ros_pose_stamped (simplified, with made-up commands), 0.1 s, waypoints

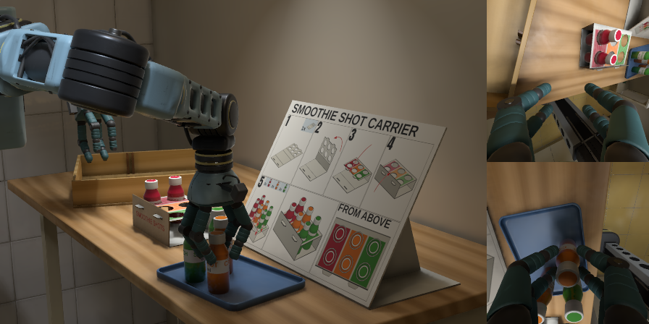R 345 -333 73, 0 0 -100, -100 -1 0, 24, tips 19 -20 131, 19 20 131, -19 21 131, -19 -20 131. L 354 230 145, 1 -47 -88, 1 -88 47, 47, tips 19 31 131, 19 -32 131, -19 -31 132, -19 31 131. Base. Camera -201 -1397 471, 48 85 -21, 87 -49 -3
right_pose: {position: {x: 0.3451, y: -0.3333, z: 0.0726}, orientation: {x: -0.709, y: 0.705, z: -0.001, w: 0.000}}
right_gripper: {position: 0.0244}
right_thumb: {thumb_x: 0.0186, thumb_y: -0.0203, thumb_z: 0.1309}
right_index: {index_x: 0.0186, index_y: 0.0203, index_z: 0.1312}
right_middle: {middle_x: -0.0186, middle_y: 0.0207, middle_z: 0.1307}
right_ring: {ring_x: -0.0186, ring_y: -0.0201, ring_z: 0.1310}
left_pose: {position: {x: 0.3544, y: 0.2296, z: 0.1451}, orientation: {x: 0.970, y: 0.007, z: 0.002, w: 0.242}}
left_gripper: {position: 0.0469}
left_thumb: {thumb_x: 0.0189, thumb_y: 0.0314, thumb_z: 0.1313}
left_index: {index_x: 0.0186, index_y: -0.0316, index_z: 0.1312}
left_middle: {middle_x: -0.0186, middle_y: -0.0312, middle_z: 0.1315}
left_ring: {ring_x: -0.0186, ring_y: 0.0308, ring_z: 0.1312}
base: {forward: 0.0000, left: 0.0000, turn_left: 0.000}

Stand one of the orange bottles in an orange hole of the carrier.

right_pose: {position: {x: 0.3447, y: -0.3335, z: 0.0728}, orientation: {x: -0.714, y: 0.700, z: -0.001, w: -0.003}}
right_gripper: {position: 0.0153}
right_thumb: {thumb_x: 0.0186, thumb_y: -0.0164, thumb_z: 0.1309}
right_index: {index_x: 0.0186, index_y: 0.0154, index_z: 0.1312}
right_middle: {middle_x: -0.0186, middle_y: 0.0168, middle_z: 0.1307}
right_ring: {ring_x: -0.0186, ring_y: -0.0152, ring_z: 0.1310}
left_pose: {position: {x: 0.3543, y: 0.2302, z: 0.1450}, orientation: {x: 0.970, y: 0.006, z: 0.002, w: 0.242}}
left_index: {index_x: 0.0186, index_y: -0.0313, index_z: 0.1312}
left_middle: {middle_x: -0.0186, middle_y: -0.0317, middle_z: 0.1314}
left_ring: {ring_x: -0.0186, ring_y: 0.0311, ring_z: 0.1313}
